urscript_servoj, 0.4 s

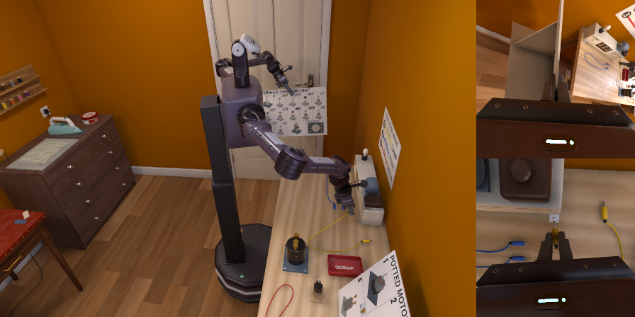R joints 88 72 -117 106 -46 -20 -55, 475 -365 73, 33 -5 -94, -13 -99 1, 10. L joints 81 117 -79 107 -63 38 -87, 365 478 302, 47 -49 -74, -12 -86 50, 3. Torso joints 829. Base. Camera 28 -1349 1095, -2 83 -56, 99 -4 -11
servoj([1.5365, 1.2646, -2.0466, 1.8461, -0.8018, -0.3531, -0.9637]) # right
rq_move(231) # right
servoj([1.4215, 2.0393, -1.3803, 1.8674, -1.1033, 0.6665, -1.5253]) # left
rq_move(248) # left
set_torso([0.829])
set_base([0.000, 0.000, 0.0000])

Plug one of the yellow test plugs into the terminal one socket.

servoj([1.5116, 0.9461, -2.0047, 1.9098, -0.9639, -0.4884, -0.5068]) # right
rq_move(255) # right
servoj([1.4219, 2.0416, -1.3818, 1.8663, -1.1025, 0.6723, -1.5265]) # left
rq_move(255) # left
set_base([0.000, 0.000, -0.0001])
